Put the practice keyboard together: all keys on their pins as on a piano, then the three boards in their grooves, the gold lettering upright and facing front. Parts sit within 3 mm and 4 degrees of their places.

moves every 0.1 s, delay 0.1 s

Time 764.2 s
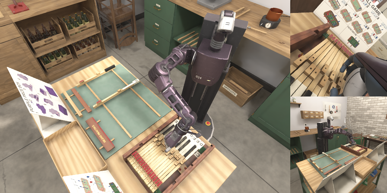C552 R535717341498600500424498435024t514514591i514565592m506536562r492534555l482532550e518647407

R464501545e464492540
R465500545e466494543
R465500545e467500546
R465500544e469505549
R465501544
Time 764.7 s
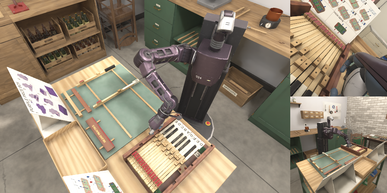C552 R518718362498600500424499435024t514514591i514565592m506536562r492534555l482532550e499645431

R465500543
R466500543
R465500544e484518562
R466500543500500499500e489524565
R465500543e496529564
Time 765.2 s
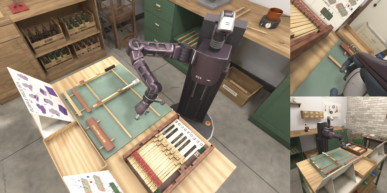C552 R496718388499600500424499435024t514514591i514565592m506536562r492534555l482532550e490653463

R465500544e502533564
R466500543e508532559
R465500543501501501500
R465500543
R465500543
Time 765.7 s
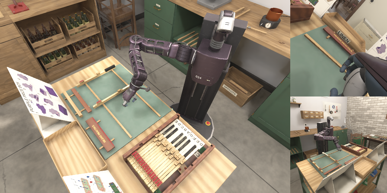C552 R479718409499600500423499436024t514514591i514565592m506536562r492534555l482532550e494669494

R465500543
R465500543500500500500
R465500543
R464500543
R465500543
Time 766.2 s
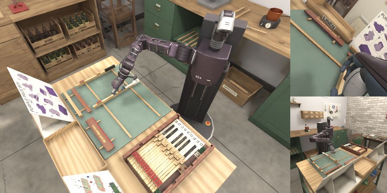C552 R457718435500600500423500436024t514514591i514565592m506536562r492534555l482532550e505678511

R465500543
R464500543e507505507
R465500542e503506502
R465500542
R465500542
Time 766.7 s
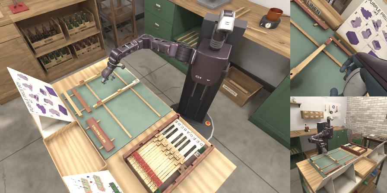C552 R440718456500600500423500436024t514514591i514565592m506536562r492534555l482532550e508681514

R465500543501500500500
R465501542
R467505539
R471510533
R482515521
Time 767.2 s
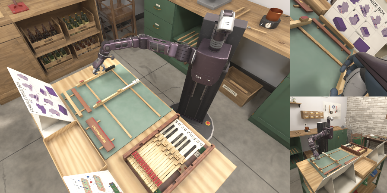C552 R420721480501600500423500436024t514514591i514565592m506536562r492534555l482532550e502677507

R492517510
R498511503
R500503500
hold
hold
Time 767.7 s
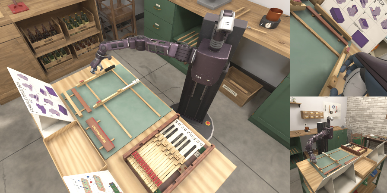C552 R417726483500600500423500436024t514514591i514565592m506536562r492534555l482532550e500676504

hold
hold
R503499498
hold
R503499498
hold
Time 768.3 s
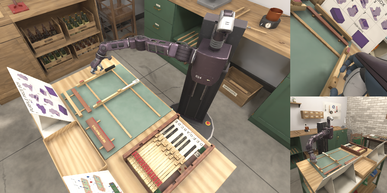C552 R418726482500600501423500436024t514514591i514565592m506536562r492534555l482532550e500677504

hold
R501505500t500503500i500496500
R501510501499500500500t500505500i500495500
R501510500i500495500
R501507499i501495500
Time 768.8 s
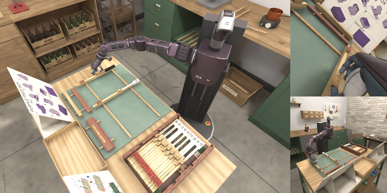C552 R418730483500600500423500436017t514518591i514559592m506536562r492534555l482532550e500677503

Ri501495500e499504497
Rt501502500i501495500
Rt501503500i501495500
Rt500504500i500495500
Rt500500499i500498499
Rt500503498i500496498m500500498r500500498l500501499
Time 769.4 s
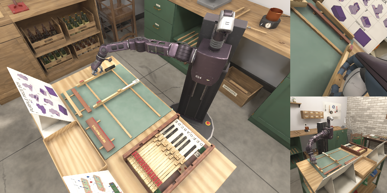C552 R417730483500600500423500436012t514521591i515554592m506536562r492534555l482532550e500678503

Rm500500497l501500498
Rt500505498i501495498r500500497l501500498
R502498500m500500497l501500498
R502490500r500500498l500500498
R502480499m500500497r500500498l500500498
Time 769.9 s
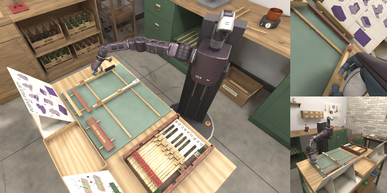C552 R417730483500600500423500436011t514522591i515554592m506536558r492534552l483533547e500678503

R503470497
R506464494m500500498r500500498l500501498
R515467483
R524476471
R530487462m500501499r500501499l500501499
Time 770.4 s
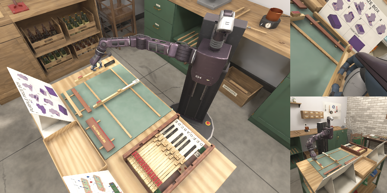C552 R421715478500600500423499436011t514522591i515554592m506536555r492534550l482534544e504677509

R533496458e509506511
R534500456e507507507
R535500455e504504504
R535500455e501501501
R535500454
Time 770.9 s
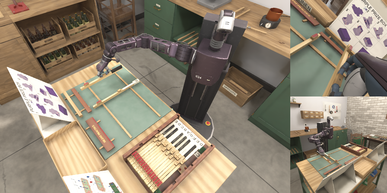C552 R440713454499600500423499436011t514522591i515554592m506537554r492535549l482534544e507679513

R535500454
R535501456
R535500456
R534500456
R534500456
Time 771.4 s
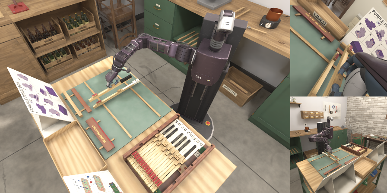C552 R459713430499600500423499436011t514522591i515554592m506537554r492535549l482534544e502674508

R535499456500500500500
R535499456
R535500457
R534500457
R534499456
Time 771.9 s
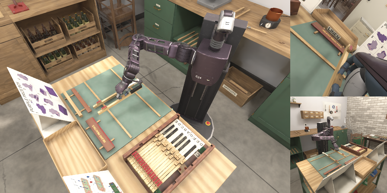C552 R477713407499600500423499436011t514522591i515554592m506537554r492535549l482534544e493667490

R534499457e489480452
R535499457
R534498457
R534500457
R535499456e505482444
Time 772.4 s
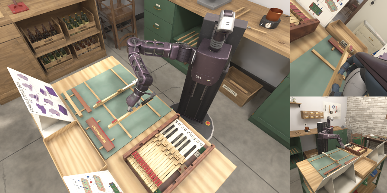C552 R495713383499600500423500436011t514522591i515554592m506537554r492535549l482534544e489658461

R535499456e511481442
R535499457e516480444
R534499458e521482446
R534498457e526482448
R535499457t499502499i501493497r500501499e529486451
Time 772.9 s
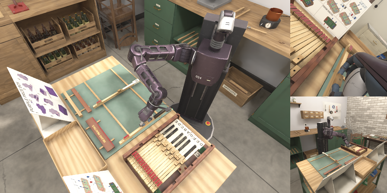C552 R513713360499600500423500436011t514522591i515554592m506537554r492535549l482534544e499647431

R535499458e530494454
R534499458e531501457
R534499458e533505459
R534499458e538502462
R535499457499500501500e543501464
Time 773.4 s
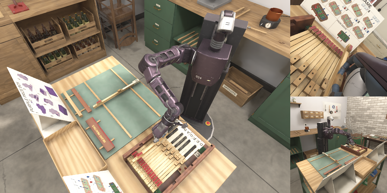C552 R529713339500600501423500436011t514522591i514554592m506537554r492536548l482534544e517646408

R535498457e545506466
R535498457e545514469
R534500458e545524472
R531506462499499501500e542536476
R526513468e541541481
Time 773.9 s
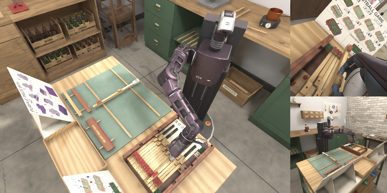C552 R548713316499600500423500436011t514522591i514554592m506537554r492536548l482534544e542656391

R515519480e530533489
R505519492e513524495
R500511499499500500500
R500504501
hold
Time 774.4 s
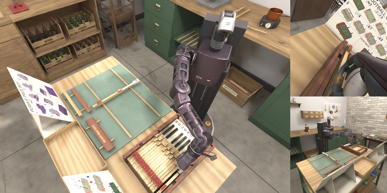C552 R553721309499600500423499436011t514522591i514554592m506537554r492536548l482534544e550667388

hold
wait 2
R499499501
R499499502
hold
hold
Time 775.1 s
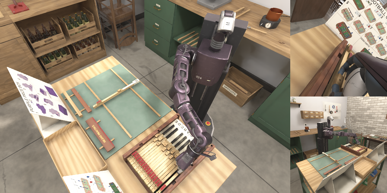C552 R553721309499600500423499436011t514522591i514554592m506537554r492536548l482534544e549667389

R500499501
hold
R500499502
R499499504500501500500
R498499505499501500500
R498499504500501499500e492503502
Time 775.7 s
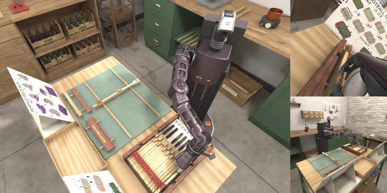C552 R552721310499600499423499436011t514522591i514554592m506537554r492536548l482534544e547667389

R498501503
R499504501501500499500
R500506500
R501508501
R501510501
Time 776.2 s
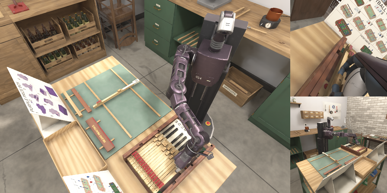C552 R551723311500600500423500437011t514522591i514554592m506537554r492536548l482534544e546669389

R501510501499500501500
R502509501498500502500
hold
hold
hold
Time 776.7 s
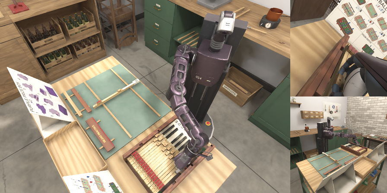C552 R552727311499600499423498437011t514522591i515554592m506537554r492536548l482534544e546671390

Rt500502499i501496498
Rt500501500i500499500
Rt500498500i500502500
Rt499495501i499504500
Rt499492500i499509499m500500501r500500501l500500501
Rt499492499i499509499m500499504
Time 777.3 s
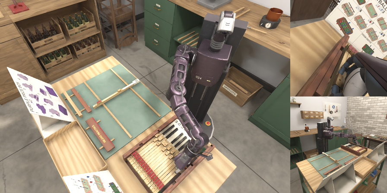C552 R552727311499600499423498437019t513517592i514559592m506537555r492536548l482534544e546671390

Rt500496499i500505499m500499506r500498505l500499505
Rt500500499
Rm500500504r500500503l500500503
Rr500500503l500500501
R500496501r500500502l500500501
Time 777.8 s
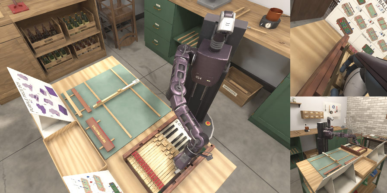C552 R552727311499600499423498437024t513514590i514564591m506536562r492534553l482534549e546671390

R500488501l501499502
R498480505r500500501l501499501
R491476515
R482479527499500499500e460470516
R474488537e455461524
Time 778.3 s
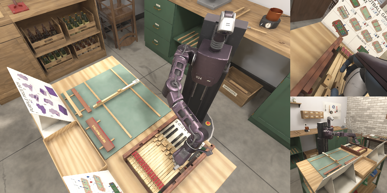C552 R548718316499600497423497437024t513514590i514564591m506536562r492534555l482533550e536663393

R470497544500500499500e456465528
R469501546500500499500e460470531
R469500547500500498500e462475534
R469500547e462485537
R469501546500500499500e464491539
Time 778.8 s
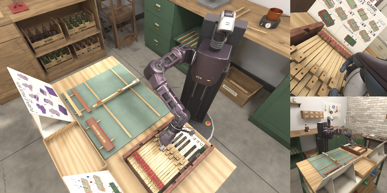C552 R531717340501600496423498436024t513514590i514564591m506536562r492534555l482533550e514649410

R469501546500500499500
R470500546500500499500
R470500546500500499500
R470500546500500499500
R470500545500500499500
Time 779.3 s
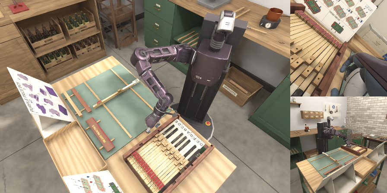C552 R512718367503600494423499436024t513514590i514564591m506536562r492534555l482533550e497648435

R470500545499500499500
R470501545499500499500
R471501544500500499500
R471501544500500499500e494527567
R470500545499500499500e501532568
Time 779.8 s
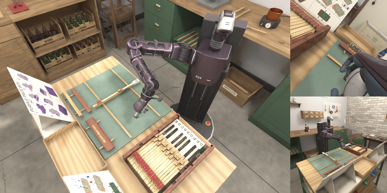C552 R496718391506600492423499436024t513514590i514564591m506536562r492534555l482533550e489658468

R469500545
R470500544500500499500
R470500545500500499500
R470500545499500499500
R470500544499500499500
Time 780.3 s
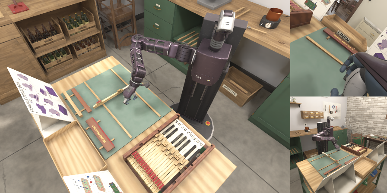C552 R479718415508599490423500436024t513514590i514564591m506536562r492534555l482533550e497672500

R470501544e525522536
R469501544500500499500e525521532
R470502543499500499500
R473508539
R478513532500500500500
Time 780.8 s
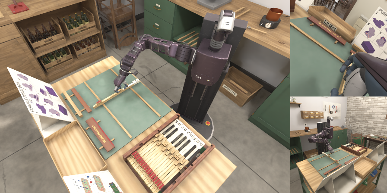C552 R464721438509599489423500436024t513514590i514564591m506536562r492534555l482533550e510681516

R488517518
R496517507
R499509501
Re500504499
hold
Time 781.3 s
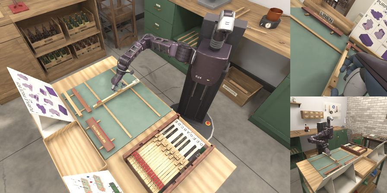C552 R461726441509599489423500436024t513514590i514564591m506536562r492534555l482533550e512682518

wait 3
R501500499
R501500498
R502500497
hold
R501500499
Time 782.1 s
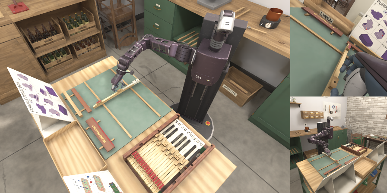C552 R461726441509599489423500436024t513514590i514564591m506536562r492534555l482533550e511682517

hold
Rt501503500i500497500
R500504500t501504500i500495500
R500510500t501504500
R501511500i500495500
R501508500t500502500i500495500
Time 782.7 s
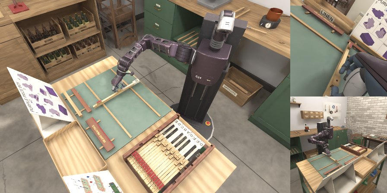C552 R461730441509599489423500436016t514519590i514558591m506536562r492534555l482533550e511682517

Rt500503500i500495500
R500501499t500503500i500495500
Rt501503500i500501500
Rt500500499i500499500
Rt500502499i500497499m500500499r500500499l500500499
Rt500502499i501495498m500500497r500500497l500500498
Rt500504499i501495498
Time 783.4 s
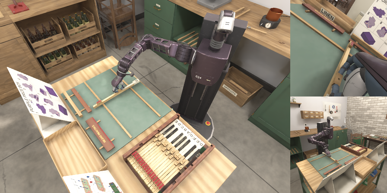C552 R461731441509599489423500436011t514521590i515554591m506536560r492534553l482533548e511682517

Ri501495498m500500497r500500498l501500498
R501499499m500500497r500500498l501500498
R501492499r500500498
R501482499m500500497r500500498l500500498
R502471498
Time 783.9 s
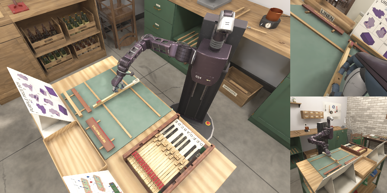C552 R461725441509599489423500436011t514522591i515555592m506537556r492534551l483533546e511682517

R504462495r500501498l500501499e497498497
R513466483e493498493
R523476469
R530488459m500501499r499501499l500501499
R534495454
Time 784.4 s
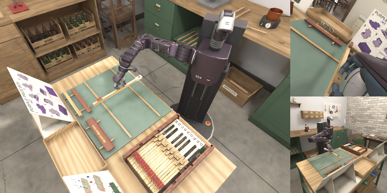C552 R472713427509599489423500436011t514522591i515555592m506537554r492535549l482534544e506678513

R535499454
R535499454
R536499454
R535499454
R535500455
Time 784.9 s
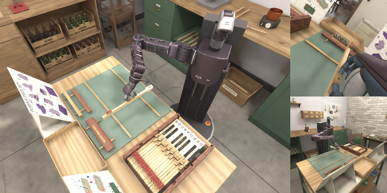C552 R490712403509599489423500436011t514522591i515555592m506538554r491535549l482535544e494668493

R536499454e485476443
R536499454e490475439
R535498454
R535499454
R535499455
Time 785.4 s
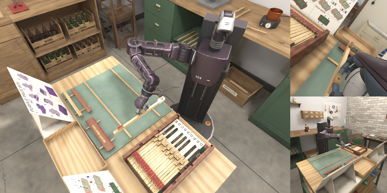C552 R507712380509599489423500436011t514522591i515555592m506538554r491535549l482535544e489656459

R535499455e512487440
R536499455e518483441
R535499455e523484444
R535498456
R535498456499500501500
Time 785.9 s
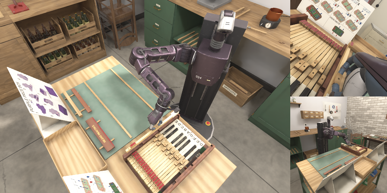C552 R527712353509599489423500436011t514522591i515555592m506538554r491535549l482535544e500649428

R535498455
R535499455
R535499455
R535498456
R535499456
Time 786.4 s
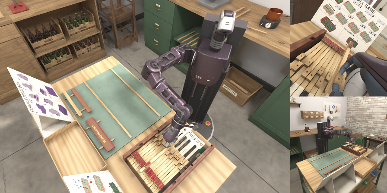C552 R546712329509599489423500436011t514522591i515555592m506538554r491535549l482535544e519652405

R534500456e546509468
R532501458
R525505468
R515510481
R505509492
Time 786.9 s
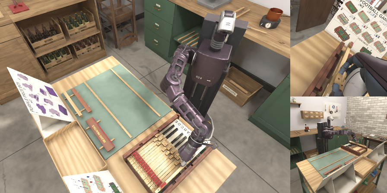C552 R559715312509599489423500436011t514522591i515555592m506538554r491535549l482535544e540659392

hold
hold
R500499501500500501500
hold
hold
